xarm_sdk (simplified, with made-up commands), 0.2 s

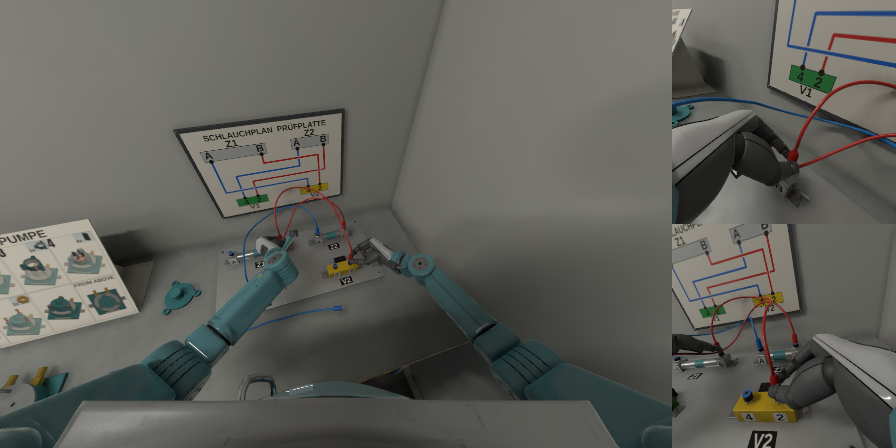R 494 -56 73, -2 81 -59, 100 6 6, 1, tips 17 35 124, 16 57 126, 6 45 62. L 564 194 77, 74 -21 -64, -25 -97 3, 1, tips 17 -36 124, 17 -58 126, 7 -45 62. Base. Head 0 49. Camera 98 0 689, 66 0 -75, 0 -100 0
right.set_servo_cartesian([493.6, -56.4, 73.3, 174.3, -53.8, 98.3])
right.set_gripper_position(7)
right.move_thumb(17.5, 35.5, 124.1)
right.move_index(16.3, 57.3, 125.9)
right.move_middle(6.3, 45.2, 62.4)
left.set_servo_cartesian([564.5, 193.7, 76.7, 177.5, -50.4, -12.8])
left.set_gripper_position(5)
left.move_thumb(16.7, -35.9, 123.9)
left.move_index(16.8, -57.7, 126.1)
left.move_middle(6.6, -45.1, 62.3)
base.move(0.0, 0.0, 0.0)
head.move(0.0, 48.8)

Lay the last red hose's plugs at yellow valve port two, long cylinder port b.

right.set_servo_cartesian([491.4, -56.0, 71.7, 175.1, -53.5, 97.8])
right.set_gripper_position(0)
right.move_thumb(17.5, 42.5, 121.6)
right.move_index(17.3, 49.3, 122.9)
left.set_servo_cartesian([563.3, 191.6, 75.5, 177.1, -49.7, -12.6])
left.set_gripper_position(1)
left.move_thumb(17.2, -42.4, 121.4)
left.move_index(17.8, -49.2, 123.1)
left.move_middle(6.5, -44.6, 62.9)
head.move(-0.1, 48.7)
